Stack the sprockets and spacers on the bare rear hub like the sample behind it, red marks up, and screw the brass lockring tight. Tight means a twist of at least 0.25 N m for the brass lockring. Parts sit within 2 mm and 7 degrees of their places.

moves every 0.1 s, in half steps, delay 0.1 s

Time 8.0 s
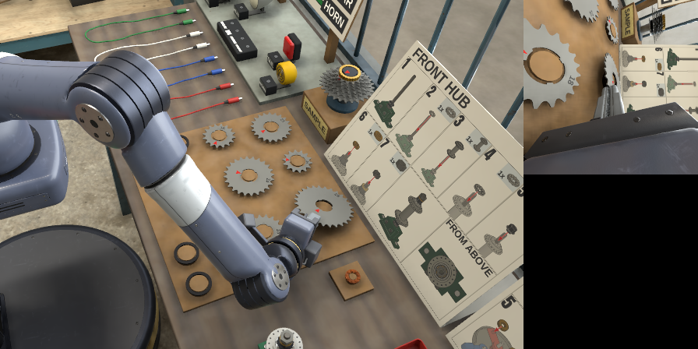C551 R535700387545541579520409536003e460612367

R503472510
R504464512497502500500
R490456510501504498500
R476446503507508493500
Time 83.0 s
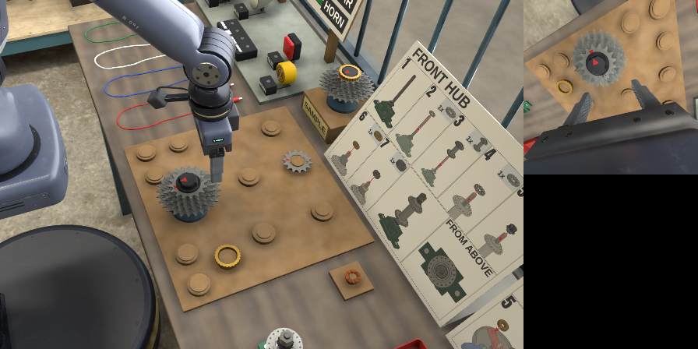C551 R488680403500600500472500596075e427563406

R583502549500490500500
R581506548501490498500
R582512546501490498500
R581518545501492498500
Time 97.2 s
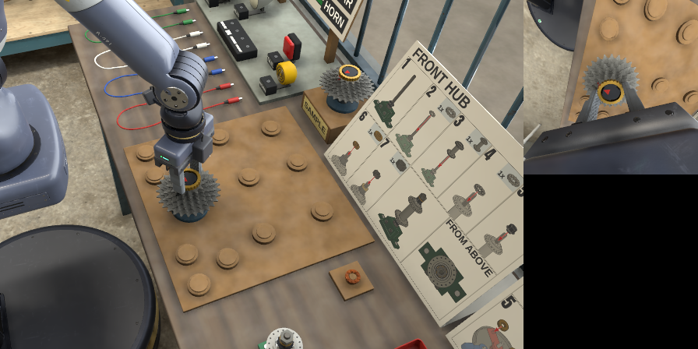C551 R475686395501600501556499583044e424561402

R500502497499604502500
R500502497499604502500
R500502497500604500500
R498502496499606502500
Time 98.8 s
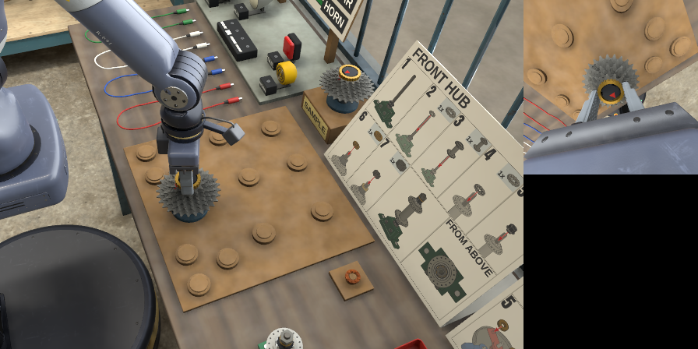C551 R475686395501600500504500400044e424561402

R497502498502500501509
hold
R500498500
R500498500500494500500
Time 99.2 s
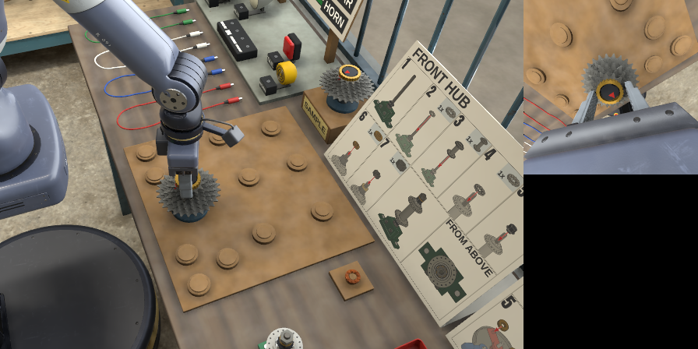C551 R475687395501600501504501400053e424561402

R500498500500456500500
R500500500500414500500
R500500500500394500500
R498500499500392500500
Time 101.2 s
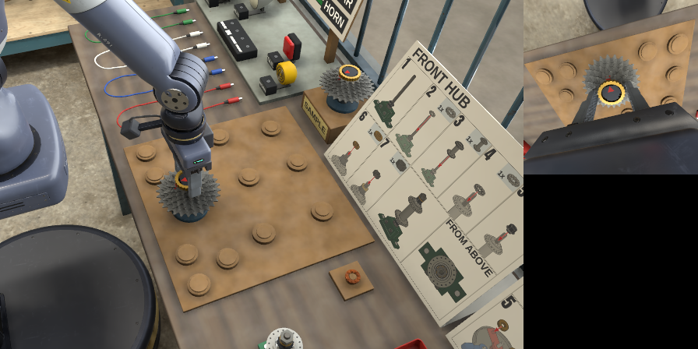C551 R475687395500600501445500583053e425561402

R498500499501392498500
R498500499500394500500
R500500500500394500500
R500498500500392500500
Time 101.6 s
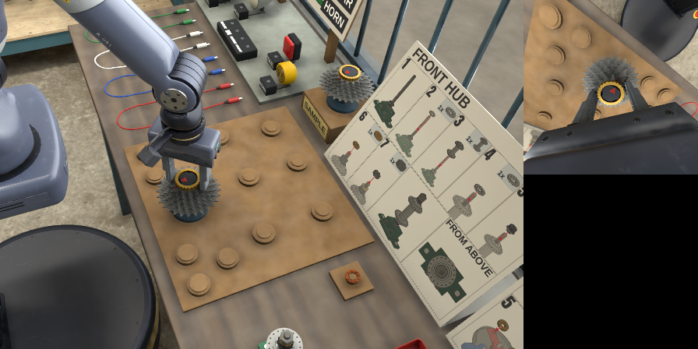C551 R475687395500600501402500517053e424561402

R498498499500394500500
R498500499498394499500
R500500500500392497500
R499500502501396498500
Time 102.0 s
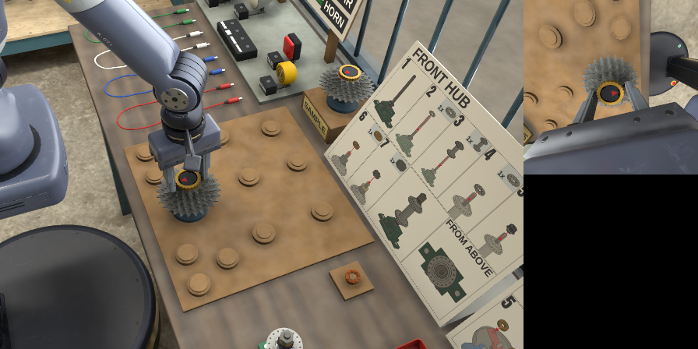C551 R475687395500600500420500440053e424561402

R498500499500416500500
R498500499500440500500
R500498500500468500500
hold
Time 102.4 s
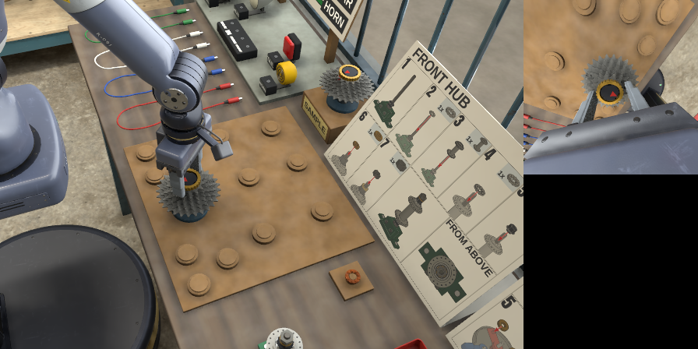C551 R475687395500600500464501407053e424561402

hold
R500500500500500500479
hold
hold
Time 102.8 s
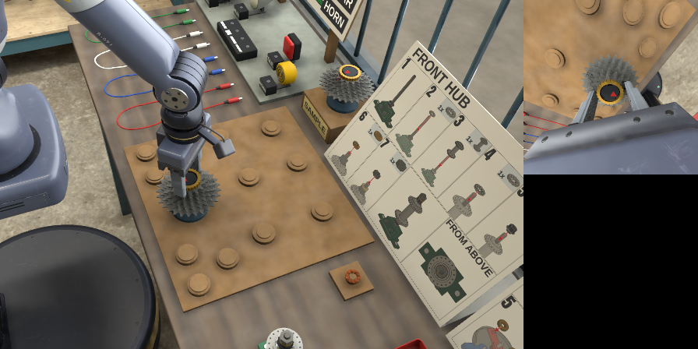C551 R475687395500600500466500406048e424561402

hold
R498500499500508500500
R498500499500546500500
R498500499500586500500
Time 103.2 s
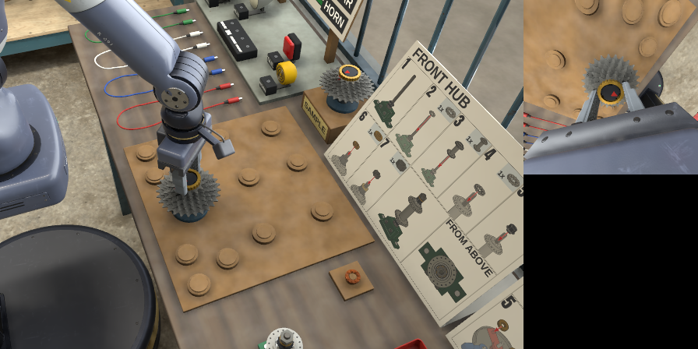C551 R475687395500600500460500409044e425561402

R498500499500604500500
R498500499500606500500
R498498499500606500500
R498498499500608500500
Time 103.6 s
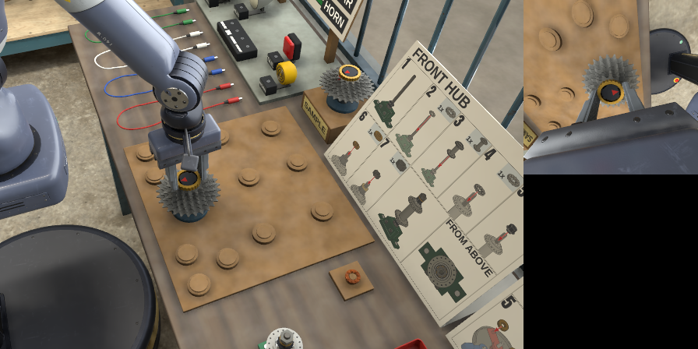C551 R475687395501600500407501462044e424561402

R498498499502608501500
R498498499502606501500
R498498499499608502500
R498498499499608502500
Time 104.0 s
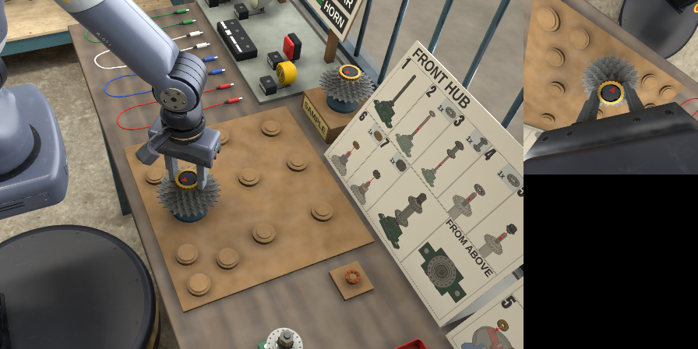C551 R475687395501600501409501541044e424561402

R498498499502608501500
R498498499502606501500
R498498499502606501500
R498498499502608501500
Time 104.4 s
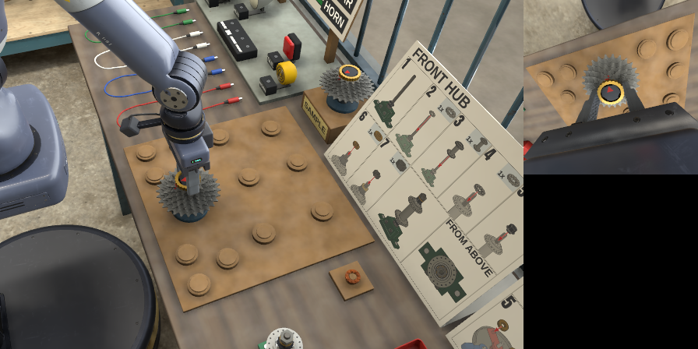C551 R475687395501600500468500595044e424561402

R498498499502608501500
R498498499502606501500
R498498499502606501500
R500498497502608501500
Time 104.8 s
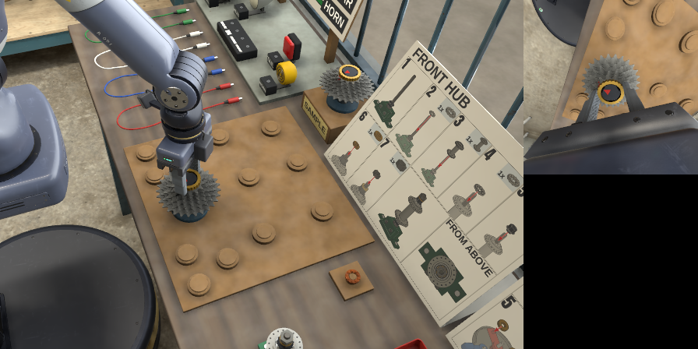C551 R475687395501600500546500589044e424561402

R500498497502608501500
R500498497500608500500
R500498497500606500500
R500498497500608500500
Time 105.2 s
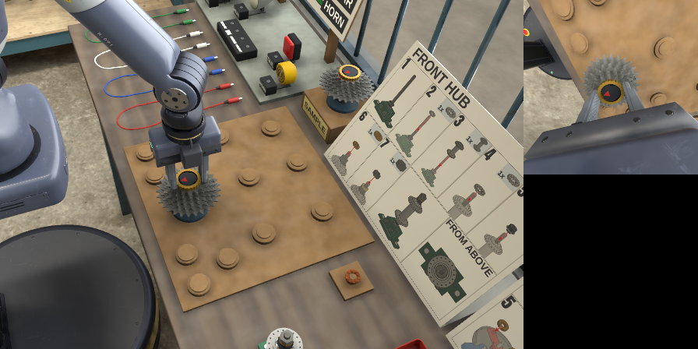C551 R475687395500600501596500528044e425561402

R500498497500608500500
R498498496500608500500
R498498496500608500500
R497498498499608502500
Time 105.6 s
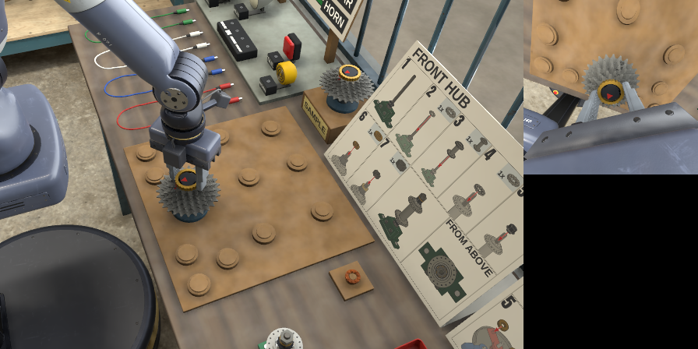C551 R475687395501600501586500449044e424561402

R497498498500608503500
R497498498502604501500
R497498498502584501500
R497498498500560503500
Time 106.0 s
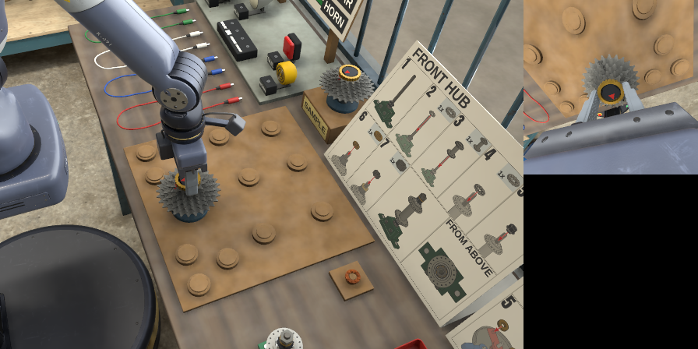C551 R475687395501600500525500403044e424561402

R497498498500532503500
R497498498502510501500
hold
hold
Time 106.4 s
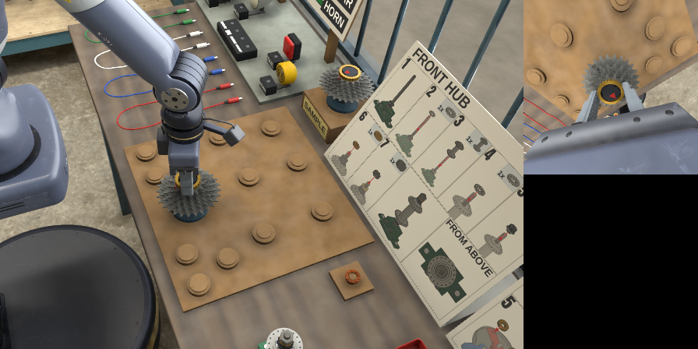C551 R475687395501600500504500400044e424561402

R497498498500500500514
R497498498500500500509
hold
R500498500
R500498500500474500500
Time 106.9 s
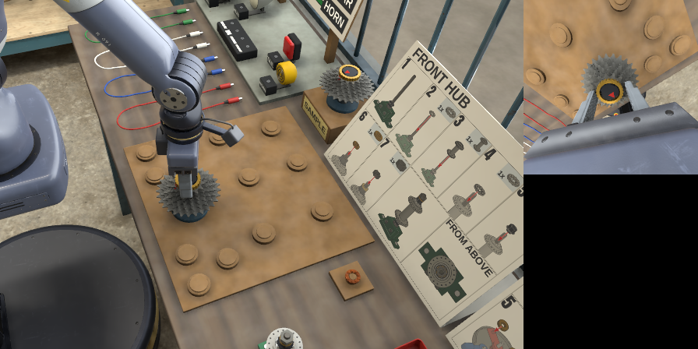C551 R475687395501600500504500400053e424561402

R500500500500432500500
R500500500500402500500
R500500500500392500500
R500498500500392500500
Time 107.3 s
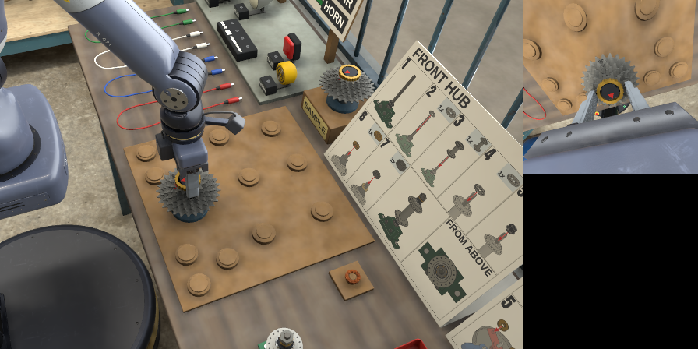C551 R475687395500600500546500411053e424561402

R500498500500392500500
R498500499501394498500
R498500499501392498500
R500500500500394500500
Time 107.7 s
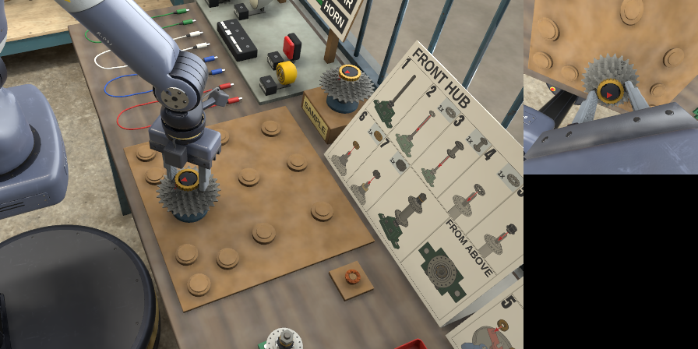C551 R475687395501600500596499473053e424561402

R500500500500392500500
R498500499500392500500
R498498499500394500500
R500498500500392500500
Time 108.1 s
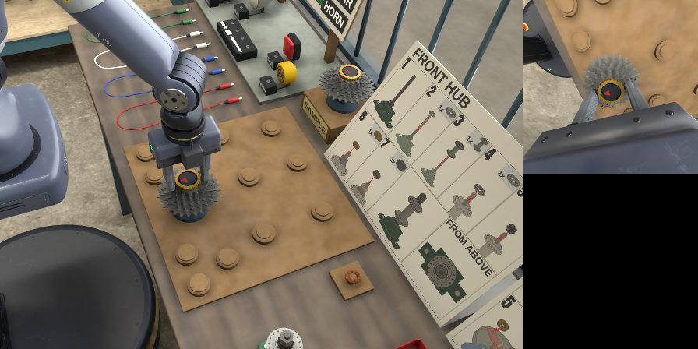C551 R475687395500600501586499551053e424561402

R500500500500392500500
R498500499500394500500
R498498499500394500500
R499498502501392498500
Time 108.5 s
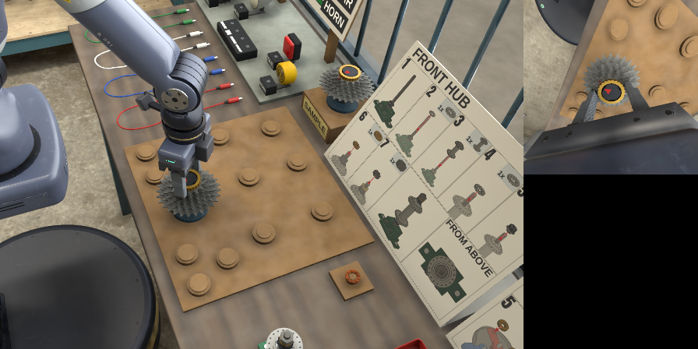C551 R475687395500600500522500597053e425561402

R499500502501392498500
R498500499500392500500
R500500497498392499500
R500500500498392499500
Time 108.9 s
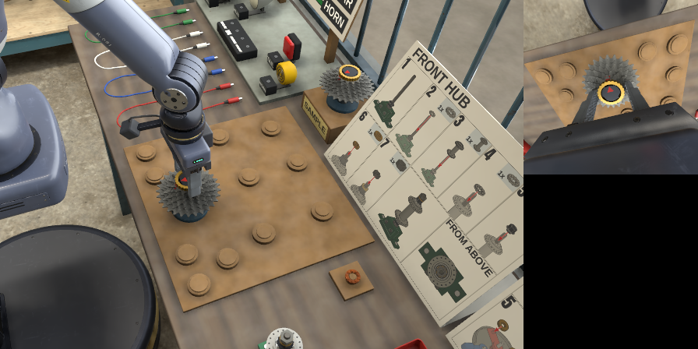C551 R475687395500600501445499583053e424561402

R499500502500394500500
R500498500500394500500
R500498500501394498500
R498500499501392498500
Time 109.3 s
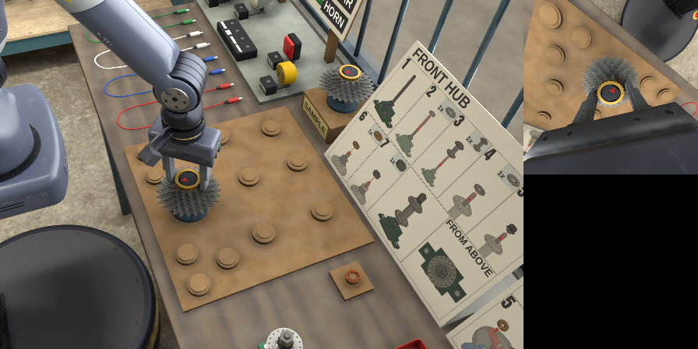C551 R475687395500600500401500517053e424561402

R498500499500392500500
R500500500500392500500
R500498500500394500500
R498498499500406500500
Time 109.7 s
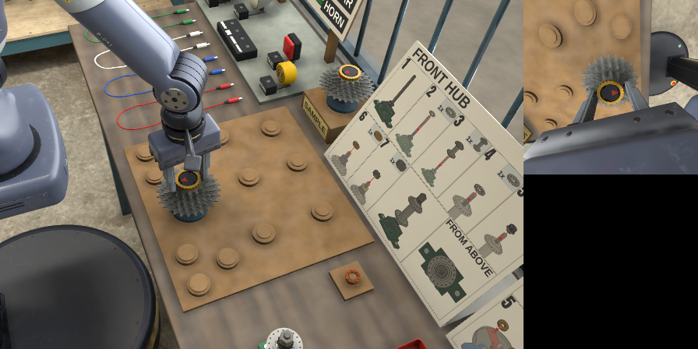C551 R475687395500600501420500440053e425561402

R498500499501426498500
R500500500501452498500
hold
R500498500498496499500
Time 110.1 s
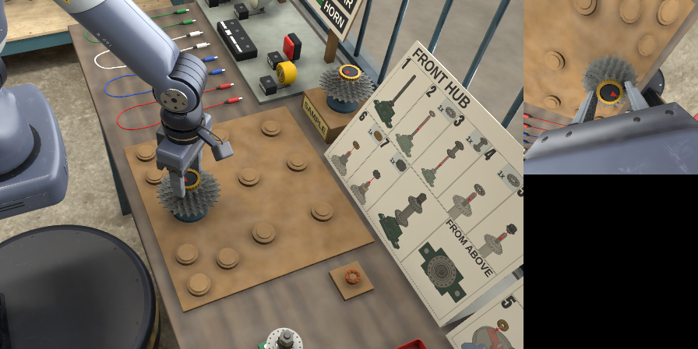C551 R475687395500600501464501407053e424561402

hold
R498500499500500500479
hold
R500500500
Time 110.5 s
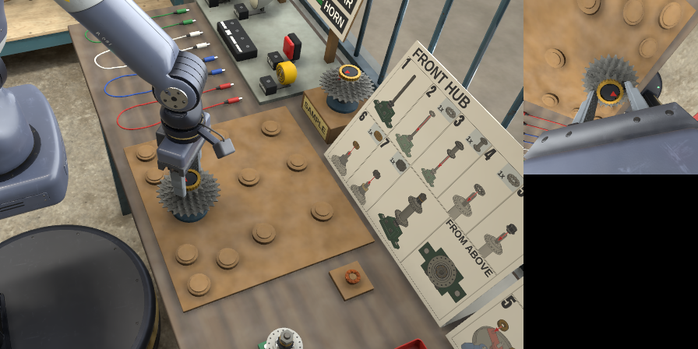C551 R475687395501600500466500406048e424561402

hold
R500500497500524500500
R500500497500568500500
R500500497500598500500
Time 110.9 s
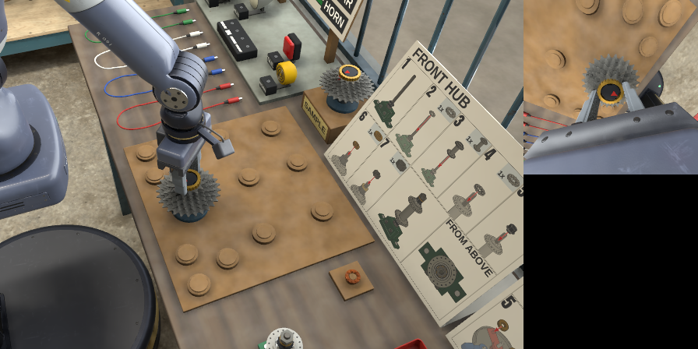C551 R475687395501600501460501408044e424561402

R500500497500606500500
R500500497500608500500
R500500497500610503500
R500500497502610501500
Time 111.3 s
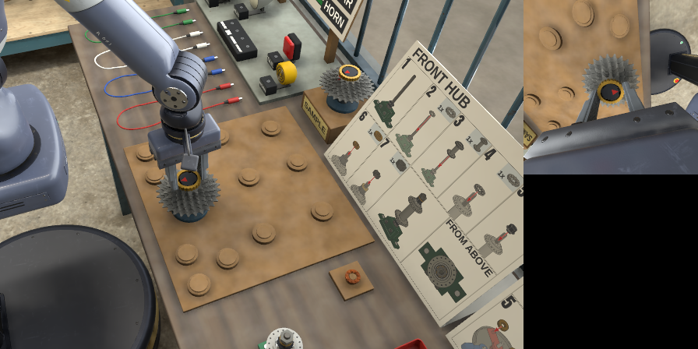C551 R475687395501600500408501462044e424561402

R498500496499608502500
R498500496499608502500
R498500496499610502500
R498500496500608503500
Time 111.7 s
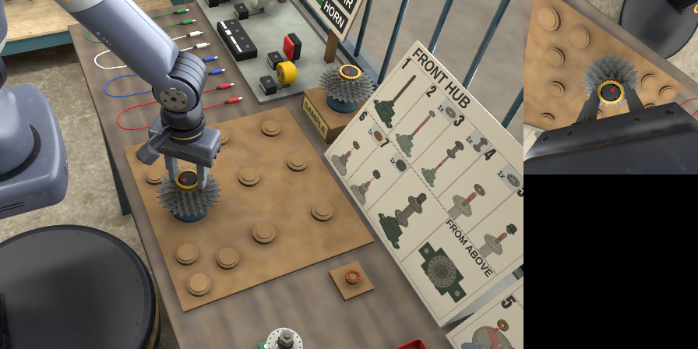C551 R475687395501600501409501541044e424561402

R497498498500608503500
R497498498500610503500
R497498498500610503500
R497498498502608501500
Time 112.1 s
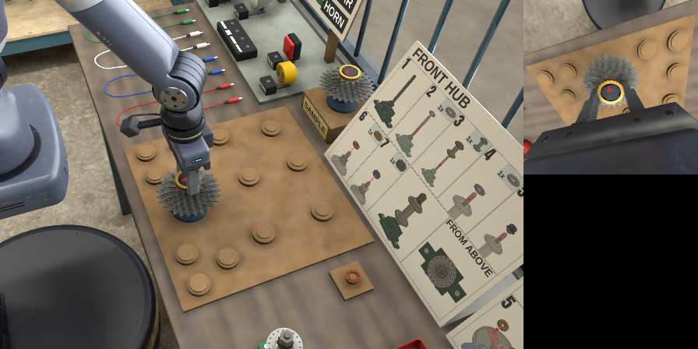C551 R475687395501600500467500594044e424561402

R497498498502610501500
R497498498502610501500
R497498498502610501500
R498498499502610501500
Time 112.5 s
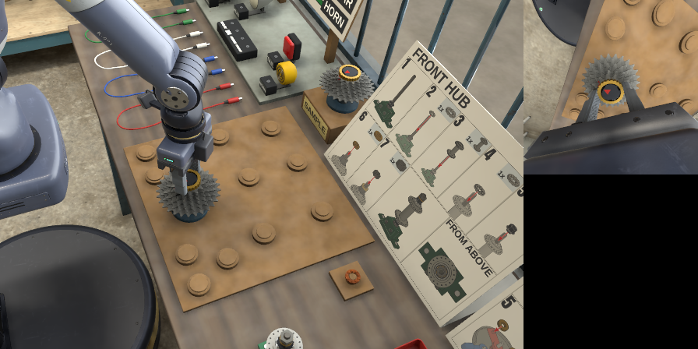C551 R475687395501600500545500589044e424561402

R498498499502610501500
R498498499500608500500
R498498499500608500500
R498498499500608500500
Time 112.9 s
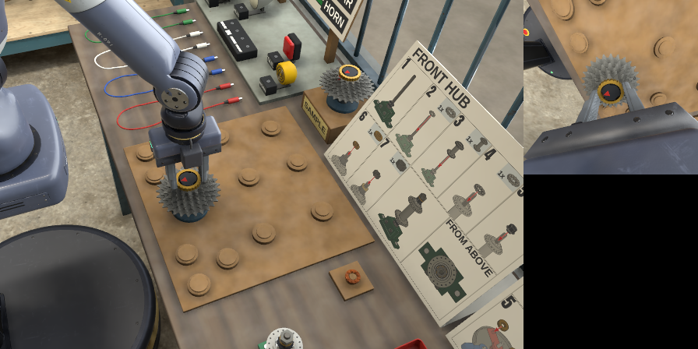C551 R475687395500600500596500528044e425561402

R498498499500606500500
R498498499500608500500
R498498499500608500500
R498498499502608501500
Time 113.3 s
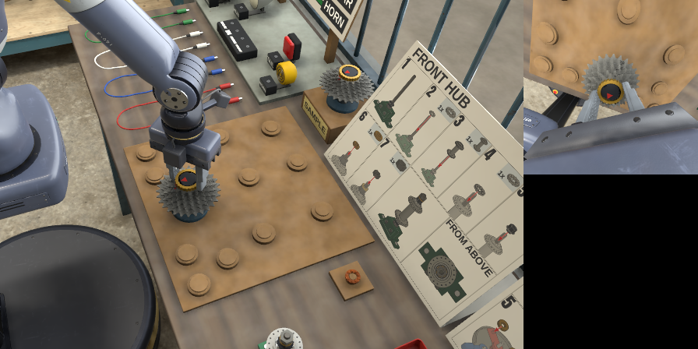C551 R475687395501600500586500449044e424561402

R498498499502608501500
R498498499502596501500
R498498499502574501500
R498498499502548501500
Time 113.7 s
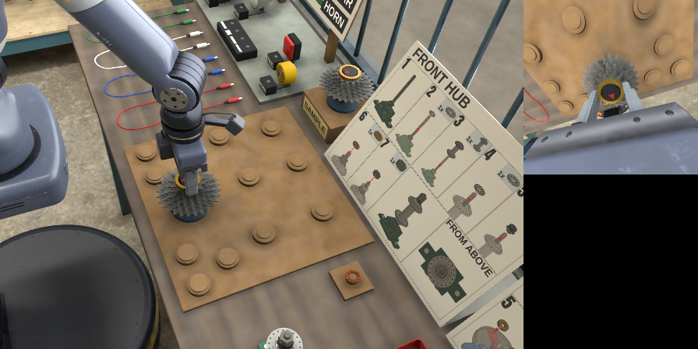C551 R475687395501600500526500403044e424561402

hold
R498498499502504501500
hold
hold
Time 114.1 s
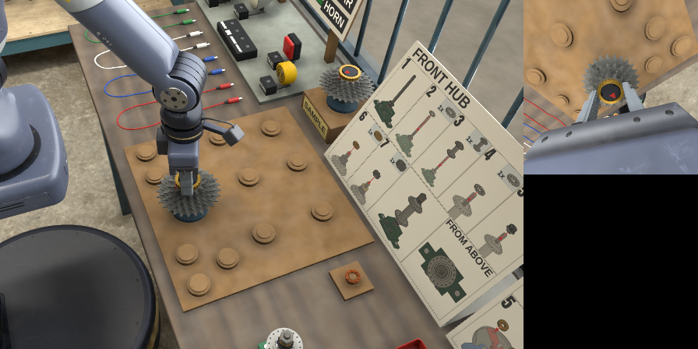C551 R475687395501600500505500400044e424561402

R498498499502500501515
R500498497502500501509
hold
hold
R497500500500474500500
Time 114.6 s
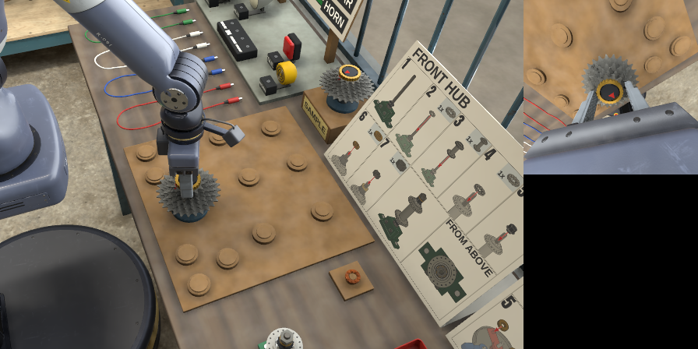C551 R475687395500600501504501400053e424561402

R497500500500432500500
R500498500500402500500
R500498500500392500500
R500500500501392498500
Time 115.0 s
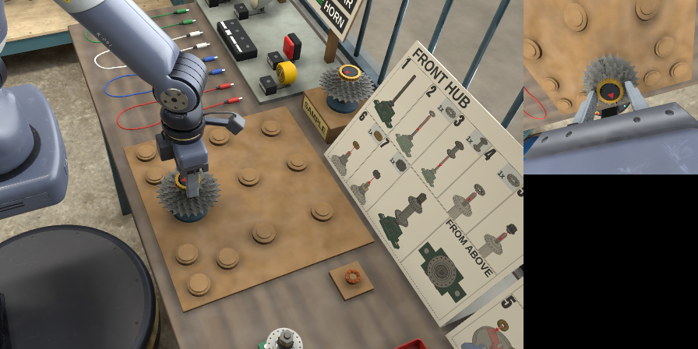C551 R475687395500600501546500411053e424561402

R500500500501390498500
R498500499500392500500
R497500500500392500500
R500498500501392498500
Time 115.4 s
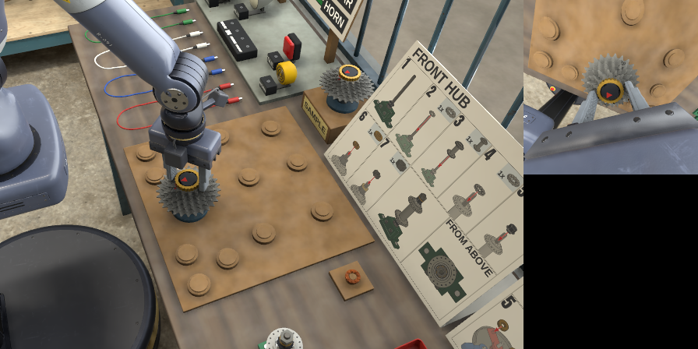C551 R475687395500600501596500474053e425561402

R500498500501392498500
R498500499498392499500
R498500499498392499500
R500498500500392500500
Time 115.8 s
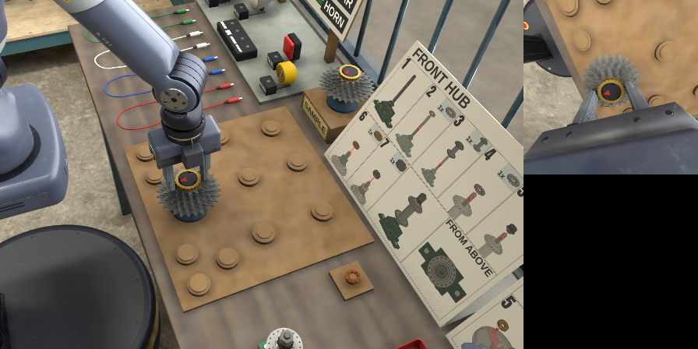C551 R475687395500600500585499552053e424561402

R500498500500392500500
R500500500500392500500
R500500500500392500500
R500500500500390500500
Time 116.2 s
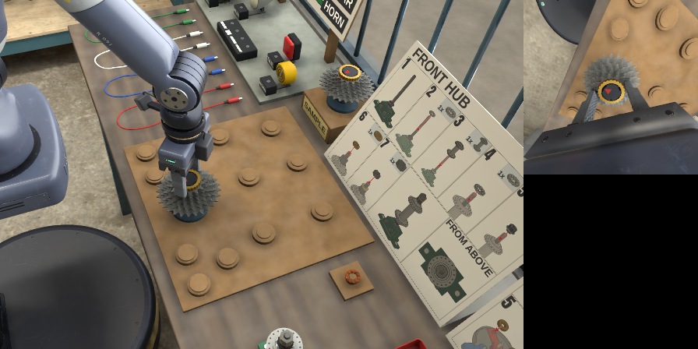C551 R475687395500600500520500598053e424561402

R498500499500392500500
R498500499500392500500
R498498499501392498500
R500498500501392498500
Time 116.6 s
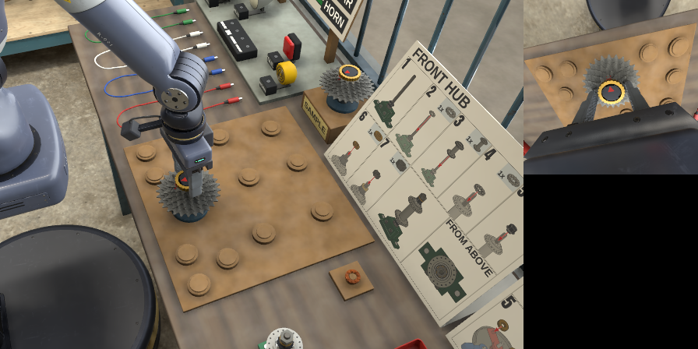C551 R475687395500600500442500581053e425561402

R500500500500392500500
R500500500500406500500
R498500499500426500500
R498498499498452499500
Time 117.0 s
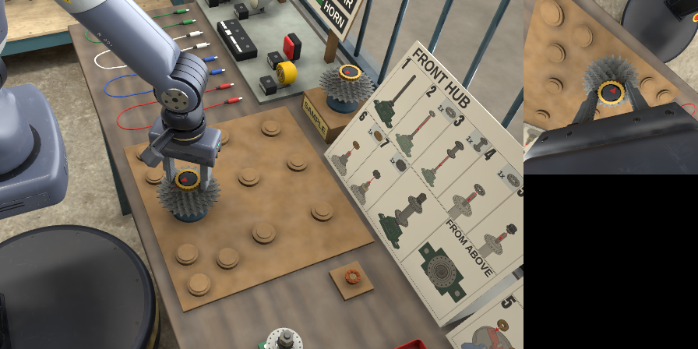C551 R475687395500600501401500517053e425561402

hold
R499500502500496500500
hold
R500500500500500500479
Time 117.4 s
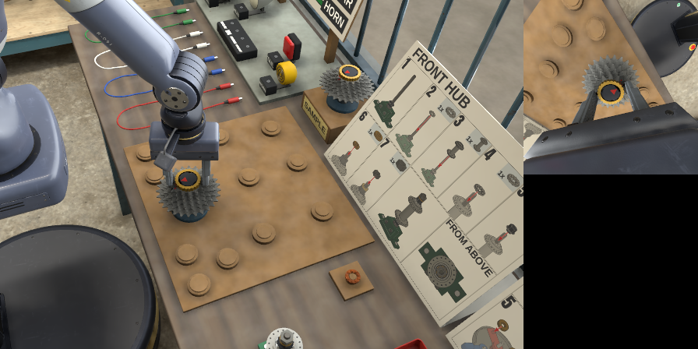C551 R475687395500600500400500495053e424561402

hold
hold
hold
R498498499500524500500
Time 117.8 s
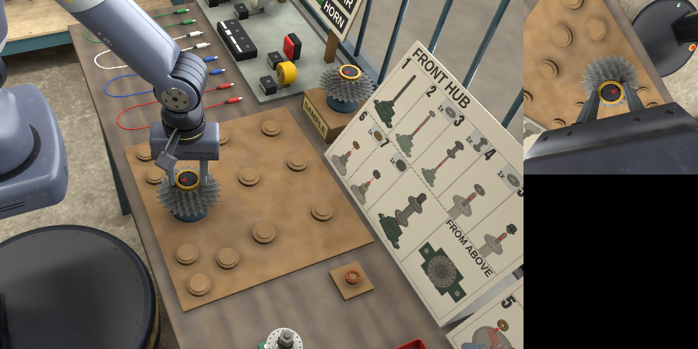C551 R475687395500600500400500495044e425561402

R498498499500566500500
R498498499500594500500
R498498499500602500500
R498498499500602500500
